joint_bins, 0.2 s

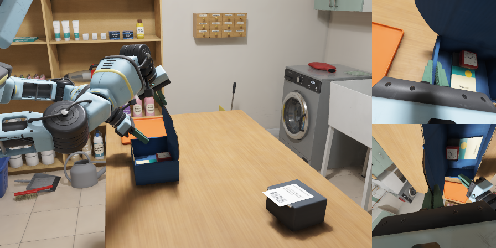R joints 110 -4 -57 59 62 -80 -42, 648 103 255, 41 43 -81, -89 -2 -46, 2. L joints 90 51 -77 114 -148 71 69, 595 236 69, 72 0 -69, 1 -100 1, 9. Torso joints 437. Base. Camera 510 -982 573, 19 92 -34, 98 -20 0

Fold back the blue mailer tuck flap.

123 134 124 147 117 135 136 0 128 128 128 128 128 128 128 0 128 128 128 128
